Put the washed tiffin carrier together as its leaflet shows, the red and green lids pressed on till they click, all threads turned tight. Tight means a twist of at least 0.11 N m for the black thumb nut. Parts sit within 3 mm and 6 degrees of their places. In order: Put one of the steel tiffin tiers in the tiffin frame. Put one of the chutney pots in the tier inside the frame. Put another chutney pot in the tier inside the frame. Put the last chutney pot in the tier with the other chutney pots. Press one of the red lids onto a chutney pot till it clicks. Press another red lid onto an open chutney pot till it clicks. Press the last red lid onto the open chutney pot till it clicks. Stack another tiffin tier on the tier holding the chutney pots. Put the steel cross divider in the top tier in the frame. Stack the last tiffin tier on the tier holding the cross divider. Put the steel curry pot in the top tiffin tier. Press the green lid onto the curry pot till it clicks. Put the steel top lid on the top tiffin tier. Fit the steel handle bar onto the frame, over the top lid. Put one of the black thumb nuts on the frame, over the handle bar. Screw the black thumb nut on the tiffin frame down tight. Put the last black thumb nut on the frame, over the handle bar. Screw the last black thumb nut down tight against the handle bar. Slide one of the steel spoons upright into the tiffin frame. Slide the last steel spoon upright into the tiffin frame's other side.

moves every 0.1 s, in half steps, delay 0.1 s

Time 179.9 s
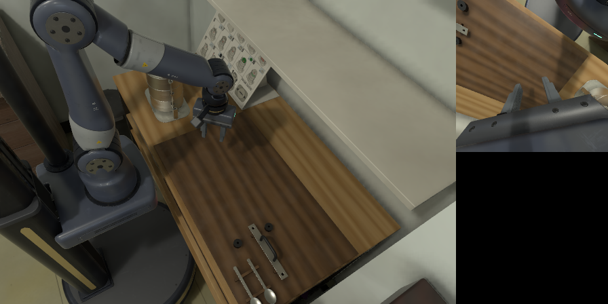C554 R505684391499600501402499519044e439575373

R555530410497474499500
R555530410498474496500
R555530410498474496500
R555530410497472499500
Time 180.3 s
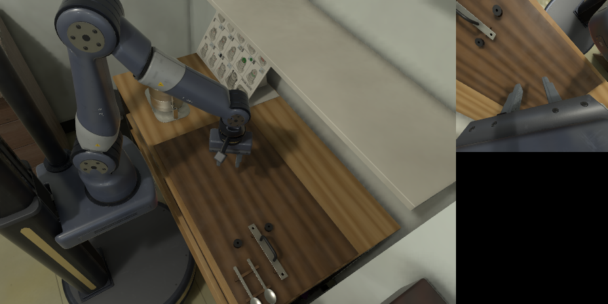C554 R515690375500600501400500502044e448576371

R557530409497472499500
R557530409497474499500
R553528411497474499500
R552528409499474498500
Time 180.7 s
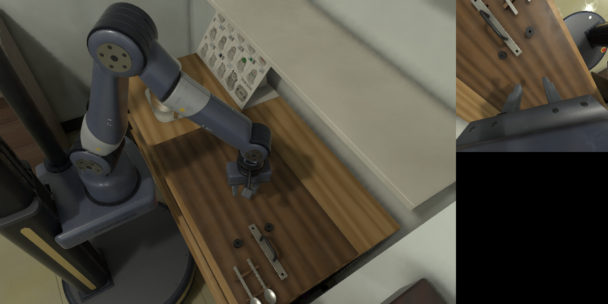C554 R527696355499600500402499482044e462581365

R554528408499474498500
R557528409497474499500
R552526414497474499500
R548524420499476498500
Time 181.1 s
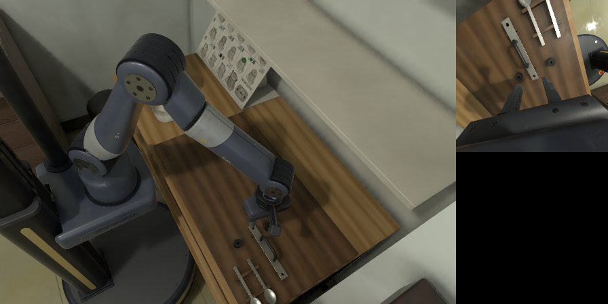C554 R540703333499600500408499460044e477590353

R538518436499482498500
R527512454498486501500
R515506475
R506502489499498498500
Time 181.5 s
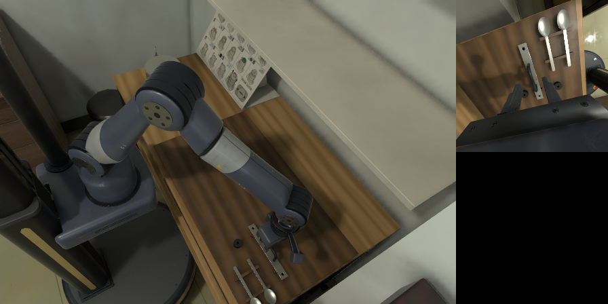C554 R546706322499600500413499450044e482595348

hold
hold
hold
hold
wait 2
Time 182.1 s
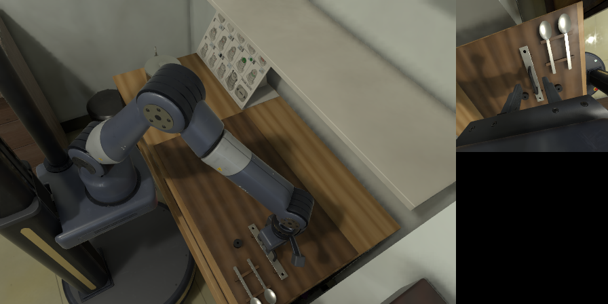C554 R546706322500600500413500450044e483596347

R499500503
R497500504
hold
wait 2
R500512500500500500482
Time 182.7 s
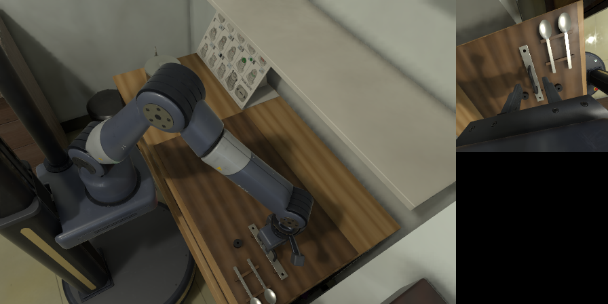C554 R546706322500600500413500450044e483596347

R500526500
R498532501
R498530501
R500526500
